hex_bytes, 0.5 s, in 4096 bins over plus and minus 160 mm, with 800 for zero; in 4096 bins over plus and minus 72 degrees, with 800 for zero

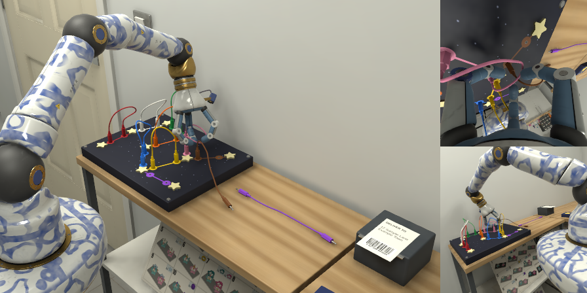R -77 716 1269, 17 88 -44, 26 -47 -85, 29, tips 0 -24 134, 19 10 132, -19 11 132. Base. Camera 788, -1 50 87, 100 2 0

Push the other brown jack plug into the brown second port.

82D9C23677F3816481BD38007D67F97ED7F080680C7F5801800800800
